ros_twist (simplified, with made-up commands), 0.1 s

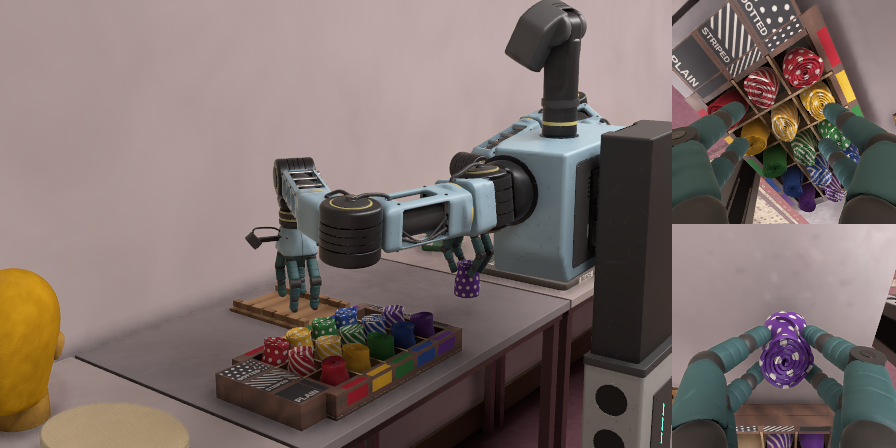R 345 -166 926, 1 0 -100, -100 3 -1, 25, tips 19 -19 132, 19 23 132, -19 22 132, -19 -22 132. L 400 343 990, 0 0 -100, 83 -56 0, 66, tips 19 41 131, 19 -41 131, -19 -41 131, -19 41 131. Base. Camera -633 1519 1536, 60 -76 -25, -78 -62 -2

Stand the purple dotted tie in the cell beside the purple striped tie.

right_twist: {linear: {x: 0.000, y: 0.000, z: 0.000}, angular: {x: 0.00, y: 0.00, z: 0.00}}
right_gripper: {position: 0.008}
right_thumb: {thumb_x: 0.000, thumb_y: -0.042, thumb_z: -0.002}
right_index: {index_x: 0.000, index_y: 0.000, index_z: 0.000}
right_middle: {middle_x: 0.000, middle_y: -0.016, middle_z: 0.000}
right_ring: {ring_x: 0.000, ring_y: 0.012, ring_z: 0.000}
left_twist: {linear: {x: 0.000, y: 0.000, z: 0.000}, angular: {x: 0.00, y: 0.00, z: 0.00}}
left_gripper: {position: 0.066}
left_thumb: {thumb_x: 0.000, thumb_y: 0.000, thumb_z: 0.000}
left_index: {index_x: 0.000, index_y: 0.000, index_z: 0.000}
left_middle: {middle_x: 0.000, middle_y: 0.000, middle_z: 0.000}
left_ring: {ring_x: 0.000, ring_y: 0.000, ring_z: 0.000}
cmd_vel: {linear: {x: 0.000, y: 0.000}, angular: {z: 0.00}}
